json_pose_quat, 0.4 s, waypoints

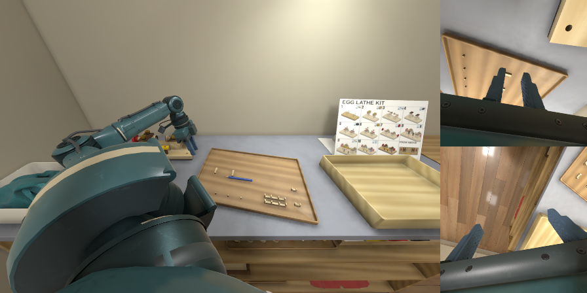R 479 -96 334, 0 0 -100, 0 100 0, 110. L 264 579 114, 22 -20 -96, 64 77 -2, 28. Base. Head 57 34. Camera 77 74 492, 45 69 -57, 84 -54 0
{"right": {"position": [0.479, -0.096, 0.334], "rotation": [0.000, -0.001, -1.000, 0.000], "gripper": 0.110}, "left": {"position": [0.264, 0.579, 0.114], "rotation": [0.137, 0.332, 0.931, -0.058], "gripper": 0.028}, "base": [0.000, 0.000, 0.000], "head": [1.000, 0.601]}

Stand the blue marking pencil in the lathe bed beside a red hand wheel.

{"right": {"position": [0.479, -0.095, 0.334]}, "left": {"position": [0.357, 0.447, 0.090], "rotation": [0.240, 0.361, 0.896, -0.098]}}
